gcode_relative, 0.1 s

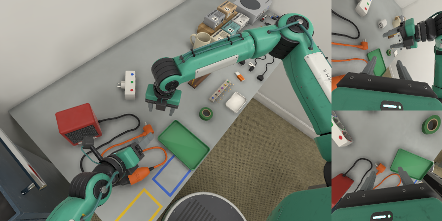R 588 -156 150, 0 -1 -100, -86 -51 1, 66. L 542 -12 200, 10 -88 -46, -44 -45 77, 60. Camera 399 126 764, 25 -42 -87, -74 -66 10

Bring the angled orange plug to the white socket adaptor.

T1 G91 G1 X2.6 Y7.1 Z-9.3 A0.4 B0.3 C5.2 S66.4
T2 G91 G1 X0.1 Y-1.6 Z-6.0 A-3.0 B0.6 C6.0 S59.6
